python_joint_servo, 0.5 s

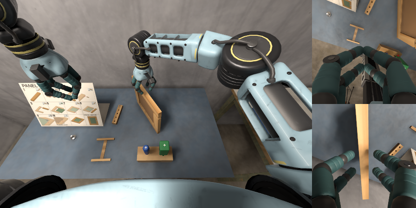R joints 103 -4 -110 60 -67 78 119, 516 59 299, -1 2 -100, -50 87 2, 31, tips 18 -24 131, 19 24 131, -19 24 131, -19 -23 131. L joints 108 72 -80 123 -69 109 -14, 361 270 449, 0 0 -100, 34 -94 0, 0, tips 18 5 131, 19 -8 131, -19 -6 131, -19 7 130. Torso joints 830. Base. Head 0 55. Camera 126 2 720, 57 0 -82, 0 -100 0
right.servo_j([1.796, -0.067, -1.929, 1.040, -1.165, 1.357, 2.077])
right.gripper.move(0.031)
right.move_thumb(0.018, -0.024, 0.131)
right.move_index(0.019, 0.024, 0.131)
right.move_middle(-0.019, 0.024, 0.131)
right.move_ring(-0.019, -0.023, 0.131)
left.servo_j([1.891, 1.248, -1.390, 2.150, -1.206, 1.911, -0.251])
left.gripper.move(0.000)
left.move_thumb(0.018, 0.005, 0.131)
left.move_index(0.019, -0.008, 0.131)
left.move_middle(-0.019, -0.006, 0.131)
left.move_ring(-0.019, 0.007, 0.130)
torso.move(0.830)
base.move(0.000, 0.000, 0.000)
head.move(-0.002, 0.961)

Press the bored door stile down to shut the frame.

right.servo_j([1.808, -0.010, -1.892, 1.139, -1.199, 1.372, 1.720])
right.gripper.move(0.022)
right.move_thumb(0.018, -0.020, 0.131)
right.move_index(0.019, 0.019, 0.131)
right.move_middle(-0.019, 0.019, 0.131)
right.move_ring(-0.019, -0.018, 0.131)
left.servo_j([1.827, 1.094, -1.438, 2.017, -1.301, 1.840, -0.221])
left.move_thumb(0.018, 0.002, 0.130)
left.move_index(0.019, -0.004, 0.129)
left.move_middle(-0.019, -0.002, 0.129)
left.move_ring(-0.019, 0.004, 0.129)
head.move(0.001, 0.961)
